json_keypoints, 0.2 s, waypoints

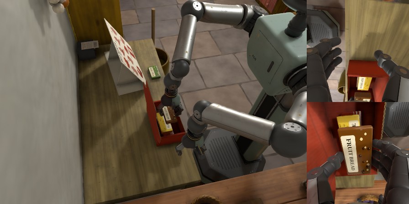R 556 6 967, 0 1 -100, -100 -1 0, 54, tips 0 -37 145, 23 35 146, 0 35 147, -23 35 147. L 521 232 961, 1 0 -100, 100 2 1, 67, tips 0 44 145, 23 -41 147, 0 -41 147, -23 -41 146. Base. Camera 796 666 1961, -14 -59 -79, -97 22 1
{"right": {"points": [555.4, 5.1, 1087.3, 592.9, 6.3, 967.4, 518.5, 5.5, 967.3], "thumb": [0.0, -37.2, 145.0], "index": [23.0, 34.8, 146.2], "middle": [0.0, 34.9, 146.9], "ring": [-23.0, 34.8, 146.7]}, "left": {"points": [520.6, 232.9, 1081.3, 564.9, 233.1, 961.5, 477.7, 231.6, 961.0], "thumb": [0.0, 43.6, 145.0], "index": [23.0, -41.0, 147.0], "middle": [0.0, -41.3, 146.6], "ring": [-23.0, -41.1, 146.4]}, "base": [0.0, 0.0, 0.000]}

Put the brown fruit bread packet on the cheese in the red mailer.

{"right": {"points": [565.5, 5.7, 1069.6, 596.4, 6.3, 950.0, 537.1, 6.0, 949.3], "thumb": [0.0, -31.2, 144.2], "index": [23.0, 31.6, 146.0], "middle": [0.0, 31.4, 146.0], "ring": [-23.0, 31.2, 145.9]}, "left": {"points": [521.2, 233.0, 1080.6, 565.7, 233.4, 960.9, 478.2, 231.8, 960.3], "thumb": [0.0, 43.2, 145.0], "index": [23.0, -41.4, 147.0], "middle": [0.0, -40.9, 146.5], "ring": [-23.0, -40.9, 146.3]}, "base": [0.0, 0.3, 0.000]}
